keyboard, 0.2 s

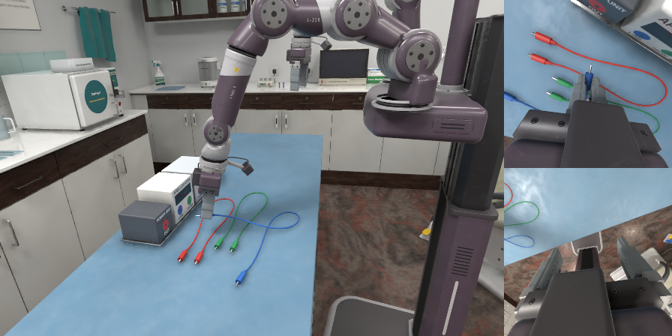R 157 150 1128, -6 100 3, 39 0 92, 94. L -133 411 721, -20 98 -1, -2 1 100, 12. Base. Camera 482, -1 37 93, 100 4 0

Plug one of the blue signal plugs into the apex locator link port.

L> a21 f7 w22 e8 x12
